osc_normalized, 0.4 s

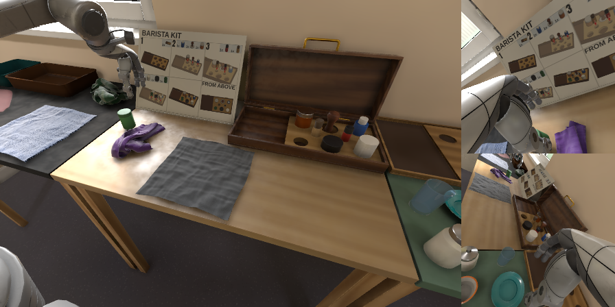R 539 -436 224, 0 0 -100, 62 79 0, 67, tips 12 9 134, 26 92 136, 7 93 135, -11 44 71. L 639 489 157, -1 0 -100, -95 -31 1, 65, tips 12 -10 134, 25 -91 136, 6 -92 135, -11 -44 71. Base. Head 17 41. Camera 134 25 431, 72 22 -66, 29 -96 0

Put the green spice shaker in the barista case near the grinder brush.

[0.000, 0.002, 0.001, 0.000, 0.000, 0.000, -0.30, 0.000, 0.000, 0.000, 0.000, 0.000, 0.000, 0.000, 0.000, 0.000, 0.000, 0.000, 0.000, -0.029, 0.375, -0.072, 0.001, -0.008, 0.099, -0.23, 0.000, 0.000, 0.000, 0.000, 0.000, 0.000, 0.000, 0.000, 0.000, 0.000, 0.000, 0.000, 0.000, 0.000, 0.000, 0.000, 0.000]
